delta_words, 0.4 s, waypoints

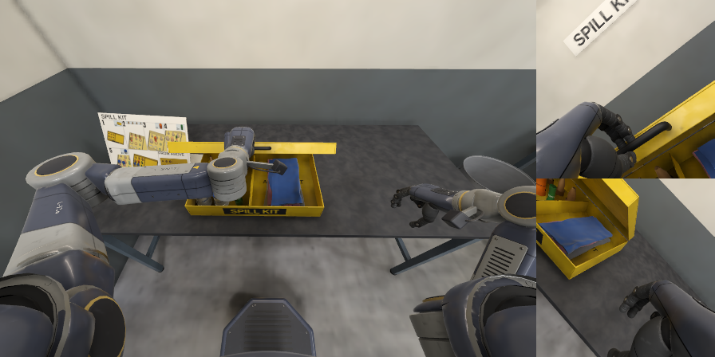R 394 459 252, 0 100 0, -25 0 97, 50, tips 15 15 124, 24 79 126, 7 80 125, -10 41 66, -21 39 59. L -59 369 429, 1 83 56, -1 56 -83, 6, tips 14 -39 124, 23 -60 125, 6 -60 125, -10 -43 56, -22 -42 51. Base. Head 0 50. Camera 701, 0 77 64, 100 0 0

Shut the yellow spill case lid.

R right 0 open 1t500500500i500500500m500500500r500500500l499500500 L left 1 down 39 near 31 tipaway 3 close 6t499479490i499508497m500507497r500500500l500500500 B500500500
